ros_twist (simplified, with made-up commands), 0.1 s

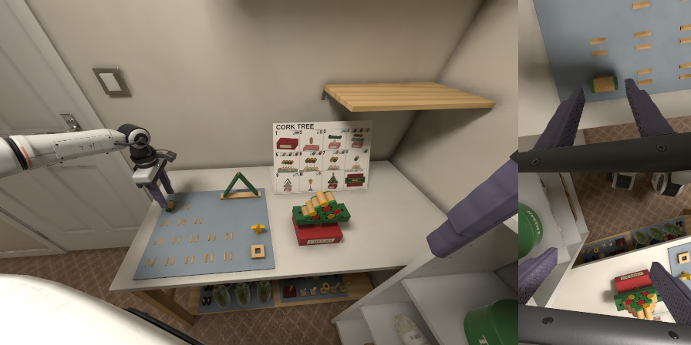R 310 -200 385, 0 0 -100, 0 100 0, 128. L 432 505 73, 0 -1 -100, -91 -42 0, 57. Base. Head 20 41. Camera 149 30 572, 71 26 -66, 35 -94 0

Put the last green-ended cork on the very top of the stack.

right_twist: {linear: {x: 0.000, y: 0.000, z: 0.000}, angular: {x: 0.00, y: 0.00, z: 0.00}}
right_gripper: {position: 0.128}
left_twist: {linear: {x: 0.001, y: 0.012, z: -0.006}, angular: {x: 0.00, y: 0.00, z: 0.00}}
left_gripper: {position: 0.057}
cmd_vel: {linear: {x: 0.000, y: 0.000}, angular: {z: 0.00}}
head: {pan: 0.00, tilt: 0.00}
